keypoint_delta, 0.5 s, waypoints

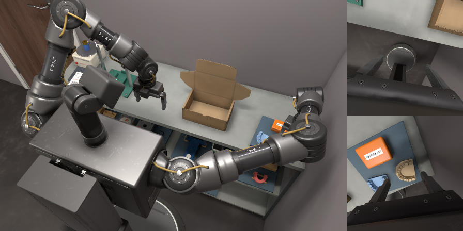R 470 1047 635, 0 100 0, 79 0 -61, 82. L -129 902 746, 0 100 0, 92 0 -40, 110. Base. Camera 1123, -3 80 60, 100 4 0

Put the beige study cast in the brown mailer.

R502551499501500501499500498 L500500500 B500500500
